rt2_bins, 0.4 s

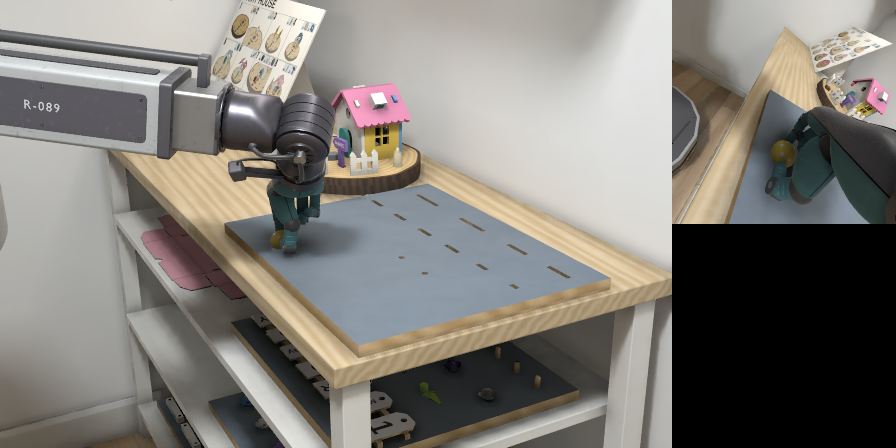R 492 -163 14, -2 2 -100, 28 96 2, 11, tips 17 25 104, 18 70 105, 7 33 78, -8 29 71, -16 30 61. Base. Camera 16 -1266 505, 42 83 -36, 89 -46 -3

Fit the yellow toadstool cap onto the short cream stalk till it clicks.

0 138 134 143 126 129 121 255 128 128 128 128 128 128 128 127 125 128 127 125 128 128 127 128 128 128
